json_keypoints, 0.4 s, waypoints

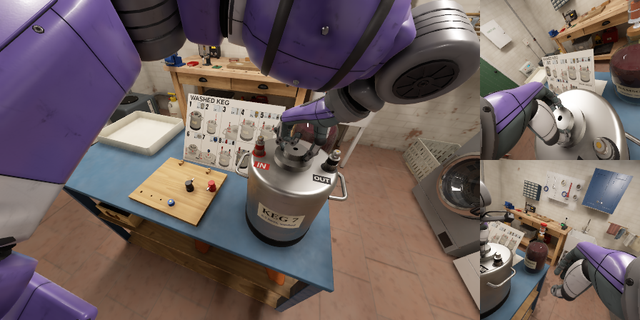R 436 -314 392, 17 32 -93, 97 10 21, 20, tips 15 29 125, 24 64 125, 6 64 125, -10 40 66. L 484 -6 295, 0 0 -100, -55 -84 0, 40, tips 16 -21 124, 24 -77 125, 6 -76 125, -10 -40 65. Base. Head 18 43. Camera 176 26 524, 70 23 -68, 32 -95 0
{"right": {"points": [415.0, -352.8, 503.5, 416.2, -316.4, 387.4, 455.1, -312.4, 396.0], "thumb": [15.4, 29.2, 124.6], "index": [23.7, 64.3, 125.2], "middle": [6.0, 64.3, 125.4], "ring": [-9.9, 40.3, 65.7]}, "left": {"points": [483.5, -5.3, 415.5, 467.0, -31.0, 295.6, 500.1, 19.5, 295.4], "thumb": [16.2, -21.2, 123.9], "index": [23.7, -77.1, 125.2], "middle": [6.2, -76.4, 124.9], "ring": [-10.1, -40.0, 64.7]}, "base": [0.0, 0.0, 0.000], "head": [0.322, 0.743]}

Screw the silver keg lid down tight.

{"right": {"points": [414.7, -352.6, 503.7, 416.0, -316.2, 387.6, 454.8, -312.3, 396.2], "thumb": [15.4, 29.0, 124.6], "index": [23.5, 64.7, 125.5], "middle": [6.0, 64.2, 125.4], "ring": [-9.9, 40.3, 65.8]}, "left": {"points": [482.8, -5.5, 415.2, 462.3, -13.9, 295.2, 503.3, 2.5, 295.2], "thumb": [18.6, -57.7, 110.7], "index": [22.1, -55.4, 120.1], "middle": [5.6, -55.1, 117.8], "ring": [-10.1, -40.0, 60.5]}, "base": [0.1, 0.0, 0.000]}
